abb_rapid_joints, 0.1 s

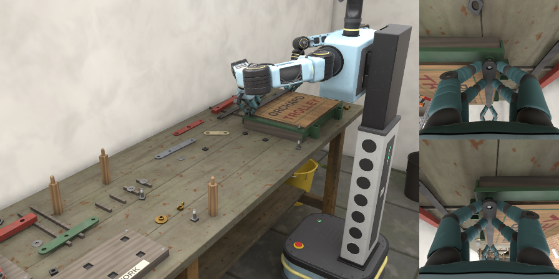R joints 77 74 -87 124 -82 66 47, 389 -183 907, 1 41 -91, -100 1 0, 18, tips 18 -16 130, 19 18 131, -19 12 131, -19 -10 131. L joints 88 72 -98 124 -80 63 47, 390 177 907, 0 -41 -91, 100 -1 0, 18, tips 19 17 130, 19 -17 131, -19 -11 131, -19 12 131. Torso joints 673. Base. Camera -525 1703 1593, 54 -72 -42, -80 -59 -1
T_ROB_R: MoveAbsJ [77.4,73.7,-86.6,124.4,-81.8,65.8,47.4], vmax, fine, tool0;
T_ROB_R: g_MoveTo 17.8;
T_ROB_R: Set_thumb [18.5,-16.1,130.4];
T_ROB_R: Set_index [18.6,17.9,130.7];
T_ROB_R: Set_middle [-18.6,12.2,131.1];
T_ROB_R: Set_ring [-18.6,-10.1,131.2];
T_ROB_L: MoveAbsJ [88.4,72.0,-98.5,124.0,-79.9,63.2,46.9], vmax, fine, tool0;
T_ROB_L: g_MoveTo 17.9;
T_ROB_L: Set_thumb [18.7,17.5,130.2];
T_ROB_L: Set_index [18.6,-16.6,130.5];
T_ROB_L: Set_middle [-18.6,-10.8,131.2];
T_ROB_L: Set_ring [-18.6,11.5,131.2];
Set_torso [673.1];
Set_base [0.0,0.0,0.0];

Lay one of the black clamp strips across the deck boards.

T_ROB_R: MoveAbsJ [76.5,73.5,-87.1,124.1,-82.6,64.9,47.1], vmax, fine, tool0;
T_ROB_R: g_MoveTo 3.2;
T_ROB_R: Set_thumb [18.5,-6.1,126.4];
T_ROB_R: Set_index [18.6,2.9,124.7];
T_ROB_R: Set_middle [-18.6,-3.8,123.1];
T_ROB_R: Set_ring [-18.6,5.9,123.3];
T_ROB_L: MoveAbsJ [87.5,71.9,-99.0,123.8,-80.9,62.1,47.3], vmax, fine, tool0;
T_ROB_L: g_MoveTo 3.0;
T_ROB_L: Set_thumb [18.7,8.5,126.2];
T_ROB_L: Set_index [18.6,-1.6,124.5];
T_ROB_L: Set_middle [-18.6,5.2,123.2];
T_ROB_L: Set_ring [-18.6,-4.4,123.2];
